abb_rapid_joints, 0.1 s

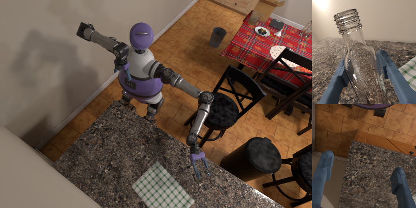R joints 139 5 -89 86 -41 97 -94, 304 48 301, 0 0 -100, 0 100 0, 100. L joints 79 91 -85 85 -4 -40 97, 524 796 166, 69 72 -3, 72 -69 0, 46. Torso joints 179. Camera 927 593 1249, -50 -21 -84, -54 84 11
T_ROB_R: MoveAbsJ [138.8,4.7,-88.5,86.5,-41.5,97.0,-94.3], vmax, fine, tool0;
T_ROB_R: g_MoveTo 100.0;
T_ROB_L: MoveAbsJ [79.1,90.9,-85.1,84.7,-3.9,-40.0,97.4], vmax, fine, tool0;
T_ROB_L: g_MoveTo 45.9;
Set_torso [179.2];

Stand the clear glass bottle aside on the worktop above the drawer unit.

T_ROB_R: MoveAbsJ [138.8,4.7,-88.5,86.6,-41.5,96.9,-94.2], vmax, fine, tool0;
T_ROB_L: MoveAbsJ [76.7,90.5,-86.8,83.0,-9.5,-39.1,104.7], vmax, fine, tool0;
T_ROB_L: g_MoveTo 36.4;
